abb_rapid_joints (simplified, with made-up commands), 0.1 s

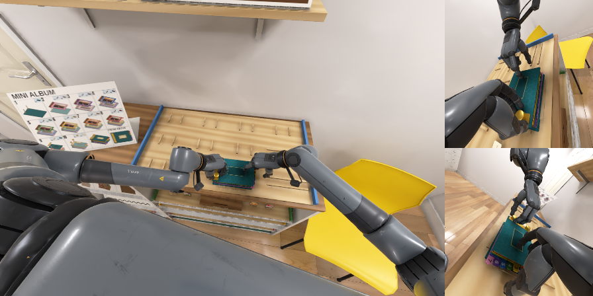R joints 26 39 -51 102 77 -53 -49, 456 -12 58, 0 15 -99, -1 99 15, 47, tips 17 3 123, 27 89 124, 6 44 75, -13 40 67. L joints 16 71 -69 129 11 -37 49, 386 139 71, -2 0 -100, -78 63 1, 23, tips 17 -27 124, 25 -67 124, 6 -67 125, -13 -40 66. Torso joints 824. Base. Head 19 56. Camera 116 23 706, 53 18 -83, 32 -95 0
T_ROB_R: MoveAbsJ [26.2,39.0,-51.2,102.3,77.1,-52.6,-48.7], v10, fine, tool0;
T_ROB_R: g_MoveTo 46.7;
T_ROB_R: Set_thumb [16.6,3.2,122.9];
T_ROB_R: Set_index [27.5,89.3,124.0];
T_ROB_R: Set_middle [5.6,43.5,74.5];
T_ROB_R: Set_ring [-13.1,40.3,66.7];
T_ROB_L: MoveAbsJ [16.2,71.4,-69.1,128.9,10.5,-36.8,49.0], v10, fine, tool0;
T_ROB_L: g_MoveTo 23.3;
T_ROB_L: Set_thumb [16.6,-27.0,123.8];
T_ROB_L: Set_index [25.3,-66.9,124.2];
T_ROB_L: Set_middle [5.6,-66.6,124.6];
T_ROB_L: Set_ring [-13.1,-40.4,66.5];
Set_torso [823.8];
Set_base [0.0,0.0,0.0];
Set_head [18.6,56.2];

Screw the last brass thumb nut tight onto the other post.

T_ROB_R: MoveAbsJ [26.3,38.9,-51.7,101.8,76.3,-52.7,-48.4], v30, fine, tool0;
T_ROB_R: g_MoveTo 44.5;
T_ROB_R: Set_thumb [17.0,3.6,122.3];
T_ROB_R: Set_index [26.5,85.0,124.3];
T_ROB_R: Set_middle [5.6,43.3,74.8];
T_ROB_R: Set_ring [-13.1,40.6,66.7];
T_ROB_L: MoveAbsJ [5.3,60.6,-61.9,129.0,-4.7,-56.8,68.2], v500, fine, tool0;
T_ROB_L: Set_thumb [16.9,-27.4,123.8];
T_ROB_L: Set_index [25.0,-66.4,124.2];
T_ROB_L: Set_middle [5.6,-66.7,124.6];
T_ROB_L: Set_ring [-13.3,-40.4,66.6];
Set_head [18.7,56.1];
